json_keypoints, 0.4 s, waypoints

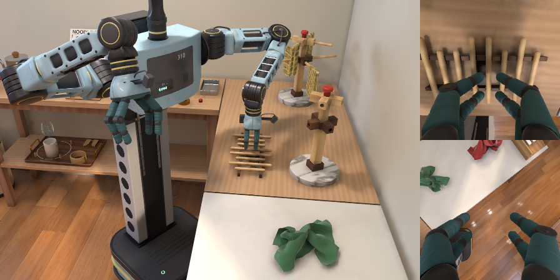R 452 -372 431, 37 -13 -92, 1 -99 14, 66, tips 19 -41 131, 19 41 131, -19 41 131, -19 -41 131. L 297 226 69, 0 0 -100, 63 -77 0, 19, tips 19 18 131, 19 -17 131, -19 -18 131, -19 17 131. Base. Camera 1120 -798 897, -61 59 -53, 70 72 0
{"right": {"points": [408.1, -356.8, 541.6, 452.0, -329.4, 425.2, 452.6, -414.3, 437.0], "thumb": [18.6, -41.0, 131.4], "index": [18.6, 40.9, 131.0], "middle": [-18.6, 41.1, 131.0], "ring": [-18.6, -40.7, 130.8]}, "left": {"points": [297.4, 225.7, 188.7, 309.4, 211.0, 68.7, 284.9, 241.1, 68.8], "thumb": [18.8, 17.6, 131.2], "index": [18.6, -17.4, 131.0], "middle": [-18.6, -17.6, 131.2], "ring": [-18.6, 17.4, 131.2]}, "base": [0.0, 0.0, 0.000]}

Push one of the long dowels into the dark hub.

{"right": {"points": [408.0, -356.7, 541.6, 452.0, -329.2, 425.2, 452.5, -414.4, 437.0], "index": [18.6, 41.7, 131.0], "middle": [-18.6, 41.3, 131.1], "ring": [-18.6, -41.0, 130.8]}, "left": {"points": [296.1, 230.6, 147.6, 308.2, 215.8, 27.6, 283.7, 245.8, 27.7], "thumb": [18.8, 17.5, 131.3], "index": [18.6, -18.0, 131.0], "middle": [-18.6, -17.9, 130.9], "ring": [-18.6, 17.7, 131.3]}, "base": [0.1, -0.1, 0.000]}
